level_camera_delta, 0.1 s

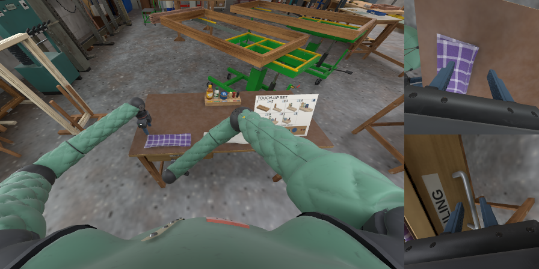R -159 893 436, 11 69 72, 3 72 -70, 32. L -367 708 600, 0 100 0, -3 0 100, 65. Base. Head -3 52. Camera 1640, 0 79 62, 100 0 0

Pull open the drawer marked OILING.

R502510511500500500500 L500500500 B500500500
